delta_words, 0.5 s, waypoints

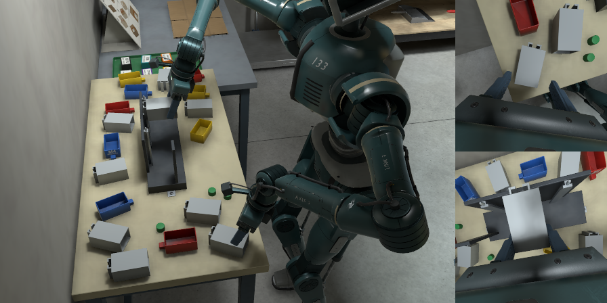R -176 823 1115, -34 94 -6, -18 0 98, 55. L 36 913 725, -32 94 11, 33 0 94, 78. Base. Camera 1875, 0 67 74, 100 0 0

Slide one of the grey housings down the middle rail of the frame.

R down 73 tipaway 0 close 10 L left 2 down 13 near 2 B500500500
